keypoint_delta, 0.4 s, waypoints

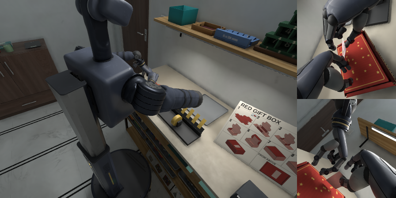R 52 644 951, 24 70 67, 6 -70 71, 13, tips 15 27 124, 15 67 125, 7 44 75, -10 40 66, -22 39 59. L -1 691 999, -10 99 3, -97 -10 22, 20, tips 15 -29 124, 24 -64 125, 6 -64 125, -10 -40 66, -21 -39 59. Base. Camera 807, 2 67 74, 100 -2 0

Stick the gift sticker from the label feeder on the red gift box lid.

R495526492504501499503494505t500499501i500499500m500500500r500500500l501500500 L500500500504501499495500501t500500500i500500500m500500500l500500500 B500500500
